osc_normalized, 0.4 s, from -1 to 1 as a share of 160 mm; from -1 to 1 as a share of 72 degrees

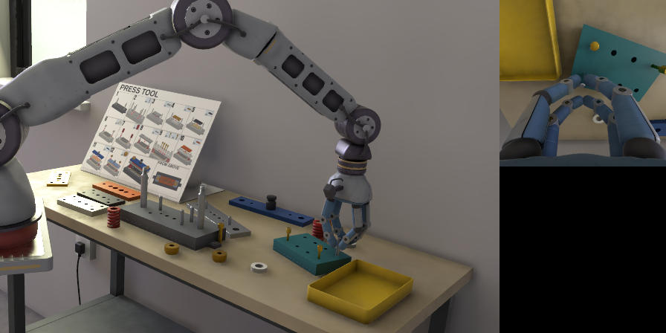R 976 -112 857, 0 0 -100, -50 86 0, 3, tips 18 -9 147, 18 9 148, -18 6 145, -18 -6 145. Camera 324 -1136 1308, 37 89 -25, 93 -36 8

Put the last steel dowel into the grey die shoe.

[-0.040, 0.030, 0.196, 0.000, -0.001, -0.047, 1.00, 0.000, 0.000, 0.000, 0.000, 0.000, 0.000, 0.000, 0.000, 0.000, 0.000, 0.000, 0.000]
